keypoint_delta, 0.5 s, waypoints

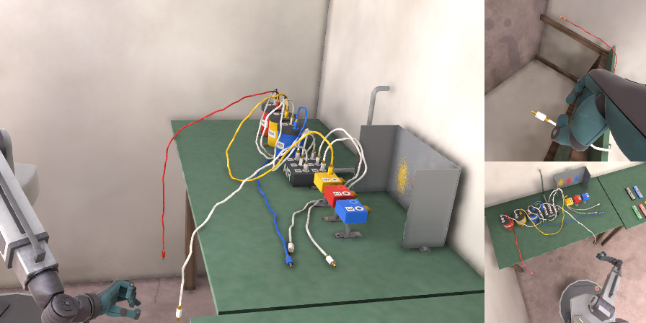R -213 912 1182, 95 28 15, -18 9 98, 7, tips 17 29 104, 18 67 105, 6 36 87, -8 31 78, -18 32 70. Base. Camera 1518, 2 38 93, 100 -5 0

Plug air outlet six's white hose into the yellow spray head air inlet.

R554506511501496511501495502t500500500i501500499m500500500r500500500l501500500 B500500500
